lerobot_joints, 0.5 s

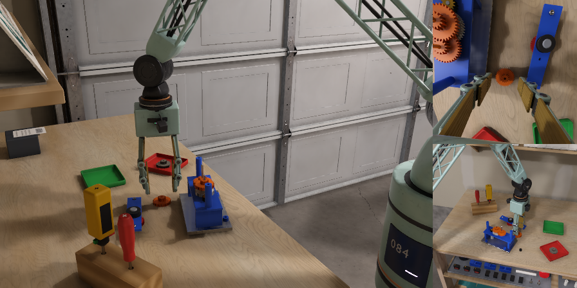R joints 42 42 107 0 31 -115, 586 -499 924, 0 0 -100, 96 -29 0, 66. Torso joints 167. Camera 932 542 1482, -42 -83 -37, -89 45 0
{"j1.pos": 41.9, "j2.pos": 42.4, "j3.pos": 107.2, "j4.pos": 0.0, "j5.pos": 30.5, "j6.pos": -115.2, "grip.pos": 37, "t1.pos": 167.5}

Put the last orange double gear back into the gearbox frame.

{"j1.pos": 41.8, "j2.pos": 45.2, "j3.pos": 107.7, "j4.pos": 0.0, "j5.pos": 27.2, "j6.pos": -115.1, "grip.pos": 37, "t1.pos": 167.5}
